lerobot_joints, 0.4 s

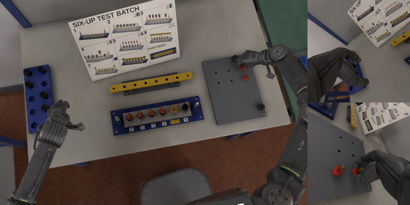R joints 79 58 -106 52 142 -54 -81, 571 -433 15, 0 0 -100, 61 79 0, 14, tips 12 26 104, 21 52 105, 6 53 105, -8 33 52, -17 33 47. L joints 104 72 -103 109 69 -60 43, 543 330 183, 0 0 -100, -100 0 0, 52, tips 12 -7 104, 20 -72 105, 5 -72 105, -8 -34 55, -18 -33 50. Torso joints 749. Base. Camera 246 88 1170, 24 -7 -97, -30 -95 0
{"right_j1.pos": 79.3, "right_j2.pos": 57.6, "right_j3.pos": -105.6, "right_j4.pos": 51.6, "right_j5.pos": 141.6, "right_j6.pos": -53.8, "right_j7.pos": -80.6, "right_grip.pos": 17, "right_thumb_x.pos": 12.0, "right_thumb_y.pos": 25.9, "right_thumb_z.pos": 103.7, "right_index_x.pos": 20.8, "right_index_y.pos": 52.4, "right_index_z.pos": 105.4, "right_middle_x.pos": 6.0, "right_middle_y.pos": 52.7, "right_middle_z.pos": 104.6, "right_ring_x.pos": -7.9, "right_ring_y.pos": 33.4, "right_ring_z.pos": 52.3, "right_little_x.pos": -17.2, "right_little_y.pos": 32.6, "right_little_z.pos": 47.0, "left_j1.pos": 103.5, "left_j2.pos": 71.7, "left_j3.pos": -102.8, "left_j4.pos": 108.7, "left_j5.pos": 69.5, "left_j6.pos": -59.7, "left_j7.pos": 43.4, "left_grip.pos": 65, "left_thumb_x.pos": 12.4, "left_thumb_y.pos": -6.8, "left_thumb_z.pos": 104.4, "left_index_x.pos": 20.1, "left_index_y.pos": -71.7, "left_index_z.pos": 105.4, "left_middle_x.pos": 5.3, "left_middle_y.pos": -71.6, "left_middle_z.pos": 105.0, "left_ring_x.pos": -8.0, "left_ring_y.pos": -34.1, "left_ring_z.pos": 55.0, "left_little_x.pos": -17.5, "left_little_y.pos": -32.6, "left_little_z.pos": 50.1, "t1.pos": 749.1, "forward.pos": 0.0, "left.pos": 0.0, "turn_left.pos": 0.0}

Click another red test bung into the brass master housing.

{"right_j1.pos": 89.9, "right_j2.pos": 63.0, "right_j3.pos": -106.7, "right_j4.pos": 63.6, "right_j5.pos": 132.8, "right_j6.pos": -55.3, "right_j7.pos": -67.4, "right_grip.pos": 1, "right_thumb_x.pos": 14.7, "right_thumb_y.pos": 42.9, "right_thumb_z.pos": 98.1, "right_index_x.pos": 18.3, "right_index_y.pos": 41.8, "right_index_z.pos": 101.9, "right_middle_x.pos": 4.9, "right_middle_y.pos": 44.3, "right_middle_z.pos": 101.6, "right_ring_x.pos": -7.9, "right_ring_y.pos": 33.3, "right_ring_z.pos": 49.1, "right_little_x.pos": -17.3, "right_little_y.pos": 32.7, "right_little_z.pos": 44.7, "left_j1.pos": 103.5, "left_j2.pos": 71.8, "left_j3.pos": -102.8, "left_j4.pos": 108.8, "left_j5.pos": 69.4, "left_j6.pos": -59.7, "left_j7.pos": 43.4, "left_grip.pos": 65, "left_thumb_x.pos": 12.5, "left_thumb_y.pos": -6.8, "left_thumb_z.pos": 104.4, "left_index_x.pos": 20.1, "left_index_y.pos": -71.8, "left_index_z.pos": 105.4, "left_middle_x.pos": 5.2, "left_middle_y.pos": -71.8, "left_middle_z.pos": 105.1, "left_ring_x.pos": -8.1, "left_ring_y.pos": -34.2, "left_ring_z.pos": 54.9, "left_little_x.pos": -17.3, "left_little_y.pos": -32.6, "left_little_z.pos": 50.1, "t1.pos": 749.2, "forward.pos": 0.0, "left.pos": 0.2, "turn_left.pos": 0.0}
